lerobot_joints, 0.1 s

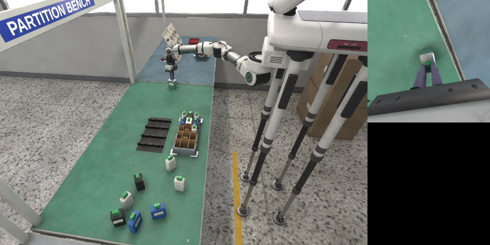R joints 53 95 -102 56 -80 83 10, 843 -288 91, 0 -1 -100, -13 -99 1, 12. Torso joints 650. Base. Camera 320 1067 852, 24 -73 -64, -96 -29 -2
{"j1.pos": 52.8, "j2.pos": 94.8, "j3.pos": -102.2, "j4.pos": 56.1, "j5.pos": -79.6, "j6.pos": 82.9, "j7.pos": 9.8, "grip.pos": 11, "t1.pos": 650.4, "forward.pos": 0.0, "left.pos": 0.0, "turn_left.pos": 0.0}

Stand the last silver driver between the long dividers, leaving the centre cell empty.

{"j1.pos": 52.8, "j2.pos": 95.4, "j3.pos": -101.9, "j4.pos": 56.2, "j5.pos": -79.3, "j6.pos": 83.4, "j7.pos": 9.8, "grip.pos": 0, "t1.pos": 650.5, "forward.pos": -0.2, "left.pos": -0.1, "turn_left.pos": 0.0}
